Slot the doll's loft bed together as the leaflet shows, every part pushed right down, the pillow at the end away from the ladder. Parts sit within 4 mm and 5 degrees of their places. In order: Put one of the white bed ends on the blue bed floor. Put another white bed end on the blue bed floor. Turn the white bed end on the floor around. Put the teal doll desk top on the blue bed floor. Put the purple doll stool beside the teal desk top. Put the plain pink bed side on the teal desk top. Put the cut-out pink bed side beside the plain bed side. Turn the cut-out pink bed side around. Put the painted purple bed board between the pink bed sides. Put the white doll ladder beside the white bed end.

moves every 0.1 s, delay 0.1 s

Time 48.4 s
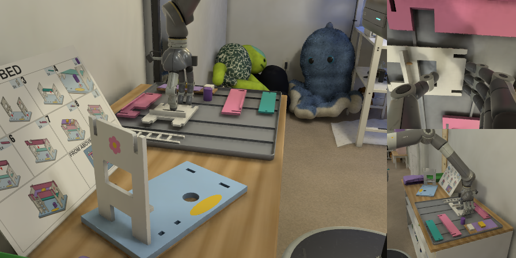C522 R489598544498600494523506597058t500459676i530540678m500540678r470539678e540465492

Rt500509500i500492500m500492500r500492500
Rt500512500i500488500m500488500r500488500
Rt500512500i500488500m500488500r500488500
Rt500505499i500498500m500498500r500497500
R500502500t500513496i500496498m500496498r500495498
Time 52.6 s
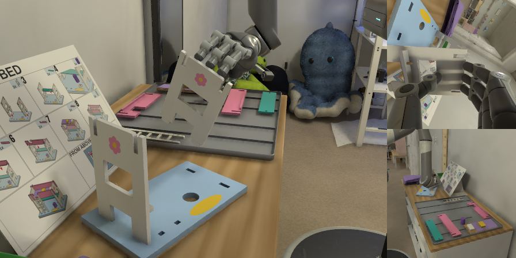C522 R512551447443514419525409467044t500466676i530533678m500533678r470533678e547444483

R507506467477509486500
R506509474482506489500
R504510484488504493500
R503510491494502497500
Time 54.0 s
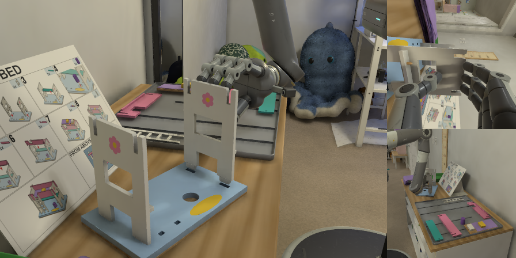C522 R515558432435500424500400500044t500466676i530533678m500533678r470533678e541461481

R500503500
R501503500
R500503500
R500503500
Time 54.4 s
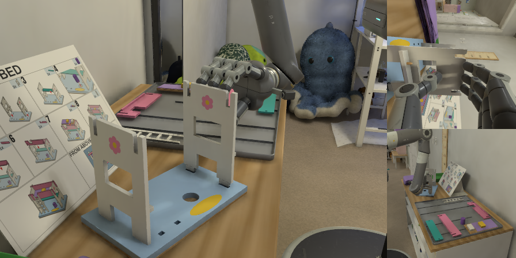C522 R515559432435500424500400500044t500466676i530533678m500533678r470533678e540463481

R500504500
R500504500
R500504501
R500503500
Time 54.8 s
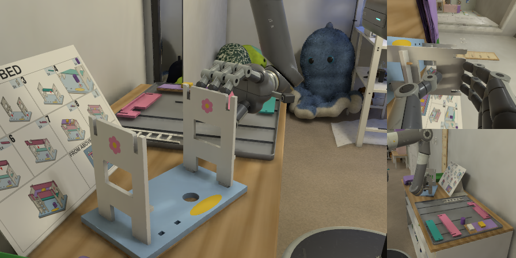C522 R515561432435500424500400500044t500466676i530533678m500533678r470533678e540465481

R500503500
hold
R501501500
hold
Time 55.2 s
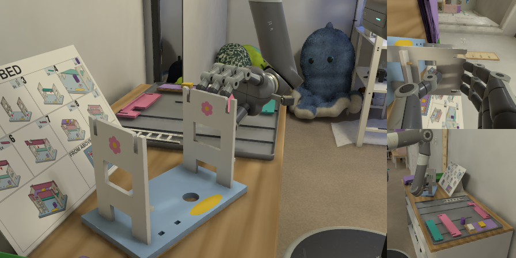C522 R515562432435500424500400500044t500466676i530533678m500533678r470533678e539466481

R500501500
hold
hold
R500500500
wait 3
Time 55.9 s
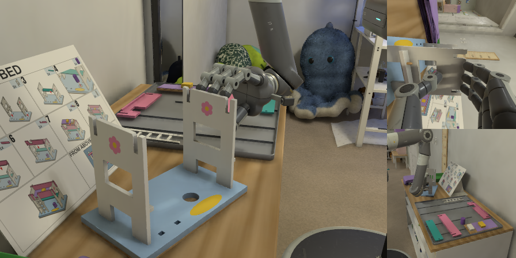C522 R515563432435500424500400500044t500466676i530533678m500533678r470533678e539466481

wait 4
Rt500522492m500489497
Rt500515495i500493498m500493498r500493498
Rt500502498i500501499m500501499r500500499
Rt500493500i500505500m500505500r500505500
Rt500492500i500506500m500506500r500506500
Rt500491500
Rt500496500i500502500m500502500
Rr500501500
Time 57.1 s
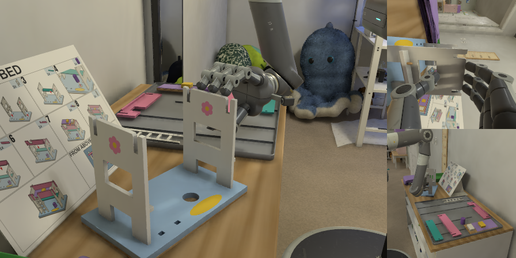C522 R515563432435500424500400500056t500459676i530539678m500539678r470539678e539466481

R501500501
R504500505
R507500508
R508500509
R507500507
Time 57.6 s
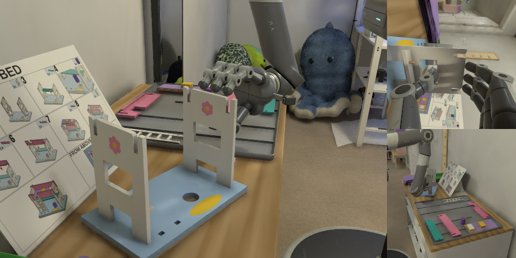C522 R516563434435500424500400500057t500459675i530539678m500539678r470539678e539466484

R503500504
hold
hold
R501499501t500505500i500495500m500495500r500495500
